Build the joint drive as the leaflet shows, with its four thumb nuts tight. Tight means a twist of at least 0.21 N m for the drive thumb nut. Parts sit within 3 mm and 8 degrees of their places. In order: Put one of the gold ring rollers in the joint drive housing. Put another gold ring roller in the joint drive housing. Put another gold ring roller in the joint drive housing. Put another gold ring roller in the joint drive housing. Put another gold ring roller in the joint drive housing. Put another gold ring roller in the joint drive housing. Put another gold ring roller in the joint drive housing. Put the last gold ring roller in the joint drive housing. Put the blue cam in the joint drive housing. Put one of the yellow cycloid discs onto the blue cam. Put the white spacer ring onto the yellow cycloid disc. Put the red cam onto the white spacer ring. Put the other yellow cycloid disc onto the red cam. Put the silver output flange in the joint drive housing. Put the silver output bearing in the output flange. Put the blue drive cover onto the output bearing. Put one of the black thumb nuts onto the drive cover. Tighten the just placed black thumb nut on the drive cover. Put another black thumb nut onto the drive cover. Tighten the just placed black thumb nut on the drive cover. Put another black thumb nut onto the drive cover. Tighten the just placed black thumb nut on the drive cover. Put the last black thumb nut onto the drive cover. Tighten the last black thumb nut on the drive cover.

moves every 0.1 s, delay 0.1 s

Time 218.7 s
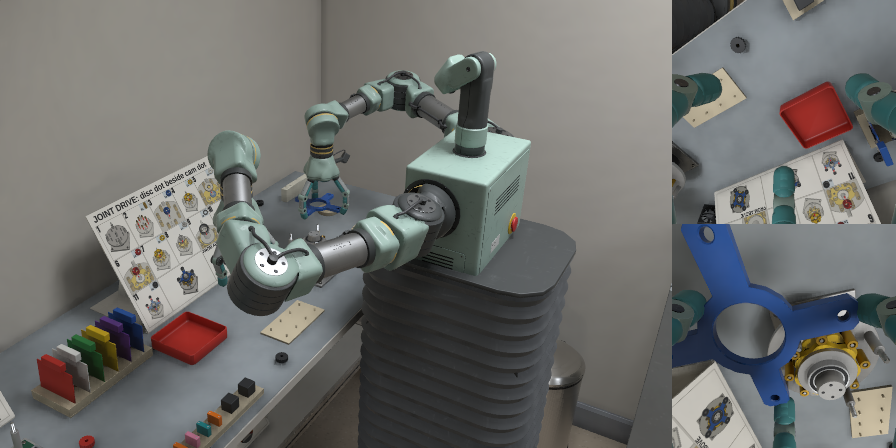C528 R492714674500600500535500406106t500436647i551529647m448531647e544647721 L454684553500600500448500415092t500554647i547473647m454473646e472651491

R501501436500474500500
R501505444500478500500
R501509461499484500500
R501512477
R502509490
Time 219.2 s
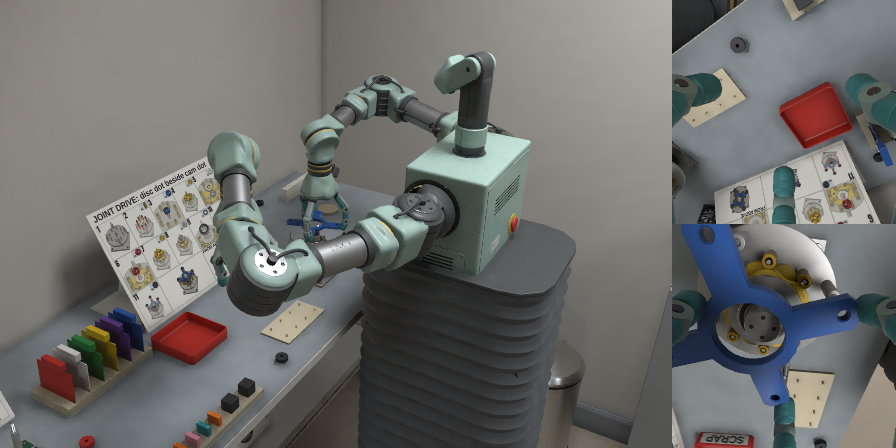C528 R491716654500600500559500419106t500436647i551529647m448531647e532647711 L454684553500600500448500415092t500554647i547473647m454473646e472651491

R502505497
hold
hold
hold
hold
R502499501t500509501i490493500m510492500
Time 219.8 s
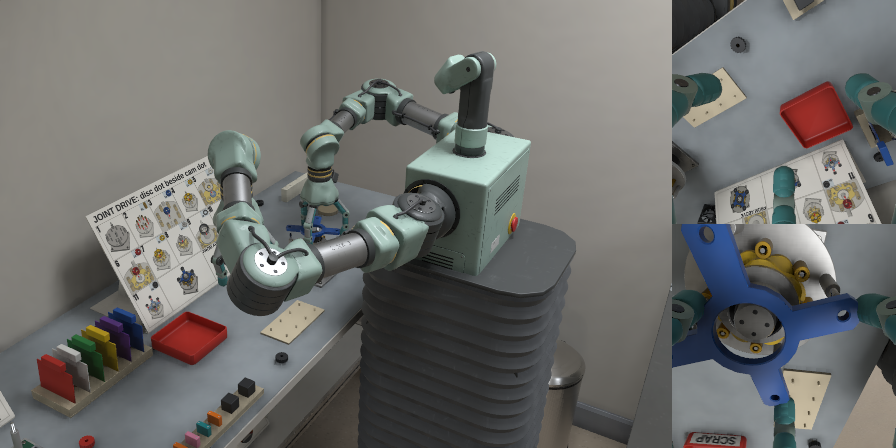C528 R491718652500600500560499420106t500436647i551529647m448531647e530649710 L454684553500600500448500415092t500554647i547473647m454473646e472651491

R503500502
R504502502
R503504501
R502505500
R501506500
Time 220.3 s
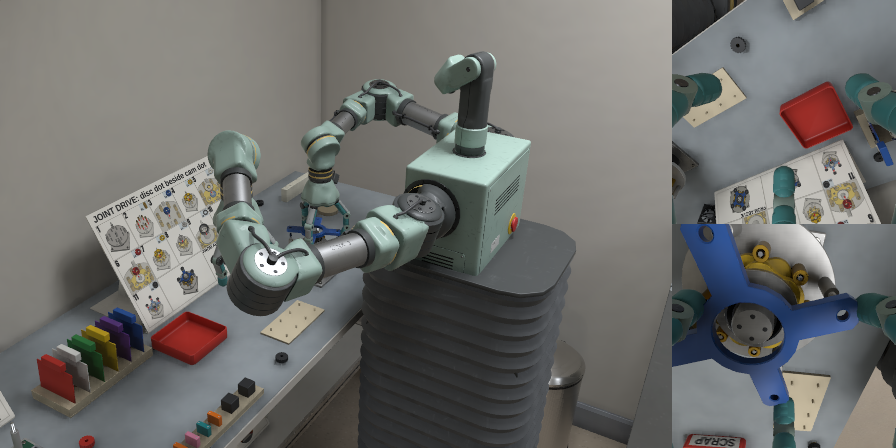C528 R492719652500600499560499420106t500436647i551529647m448530647e531650710 L454684553500600500448500415092t500554647i547473647m454473646e472651491

R501506500e499501499
R502506501
R502505501
R502505500
R501505500
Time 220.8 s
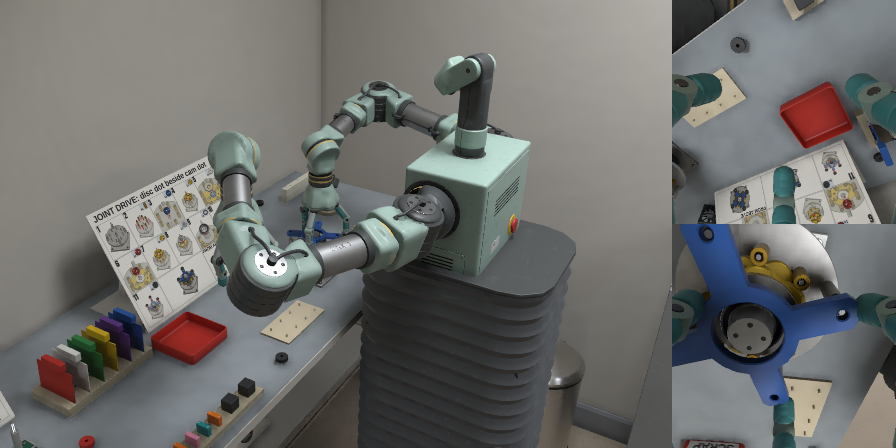C528 R492722652500600499560499420106t500436647i551529647m448530647e530651710 L454684553500600500448500415092t500554647i547473647m454473646e471652491

R501506500
R501505500
R501505500
hold
hold
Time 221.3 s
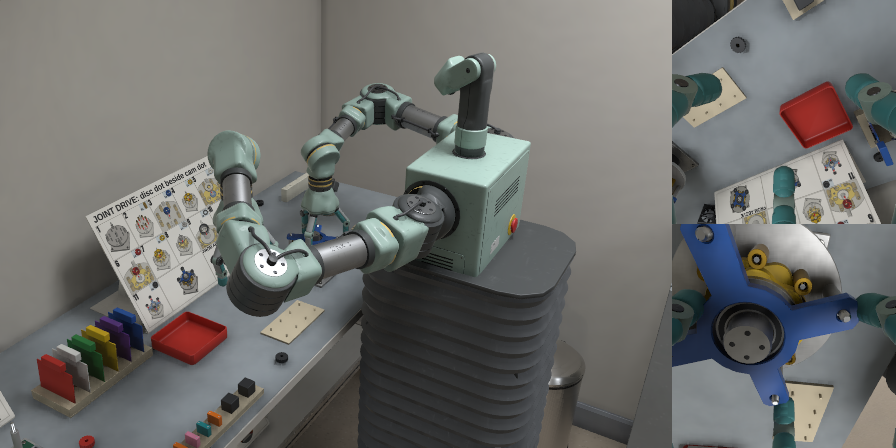C528 R492725652500600499560499420106t500436647i551529647m448530647e530652710 L454684553500600500448500415092t500554647i547473647m454473646e471652491

R502500501
hold
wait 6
Rt500505500i495497500m505496500
Rt500499500i500500501m500500501
Rt500498500i501501500m499501500
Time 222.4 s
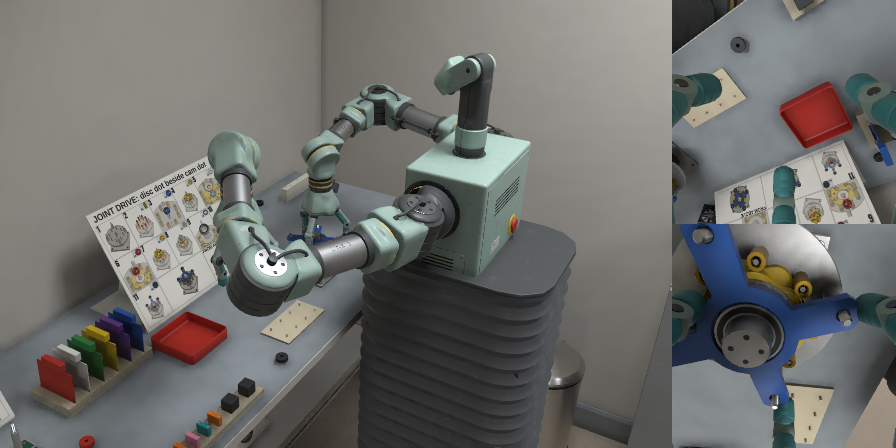C528 R492725653500600499560499420107t500435647i551529647m447530647e530653710 L454684553500600500448500415092t500554647i547473647m454473646e471652491

Rt500497500i502501500m498501500
Rt500497500i503502500m497502500
Rt500496500i506503500m495502500
Rt500499500i506503500m496502500
hold
hold
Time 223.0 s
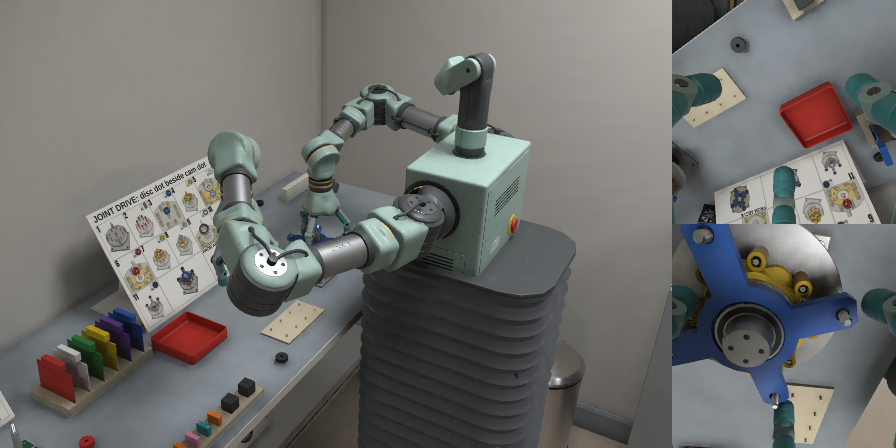C528 R492725653500600500560500420119t500431647i558533647m442533647e530653710 L454684553500600500448500415092t500554647i547473647m454473646e471652491

Rt500501500
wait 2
R501495501i500501499
R501489501501499500500
R501479501
R502467500
R502462500
R502465500
